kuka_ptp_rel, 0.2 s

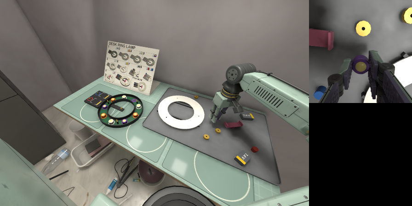R joints 58 104 -87 102 105 -90 4, 721 -53 61, 0 0 -100, -64 77 0, 24. Torso joints 585. Base. Head 28 43. Camera 229 39 520, 64 35 -68, 47 -88 0

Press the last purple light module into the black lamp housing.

PTP_REL {A1 -3.73, A2 2.39, A3 1.07, A4 0.36, A5 2.59, A6 -0.18, A7 7.86}
GRIP(14.0)
SET_torso({t1 -1.5})
